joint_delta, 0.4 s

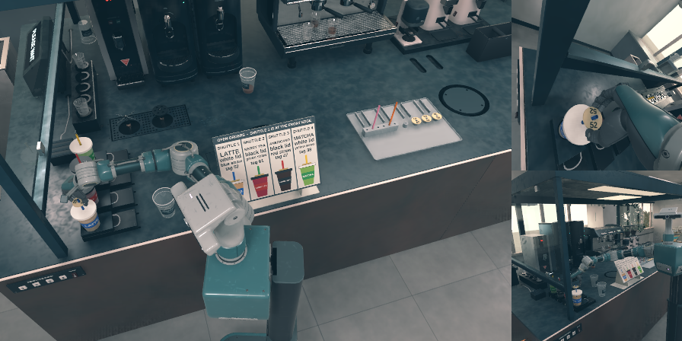R joints 65 56 -62 82 47 -69 51, 662 -367 206, 2 0 -100, 91 -42 2, 42, tips 15 17 124, 24 75 126, 7 74 126, -10 41 60, -22 40 55. Torso joints 854. Base. Camera -28 497 1438, 2 -64 -77, -100 -4 0

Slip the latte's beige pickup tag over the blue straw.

R465493495487479538515485t500505500i500497499m500498500r500500500l500500500 B500500500
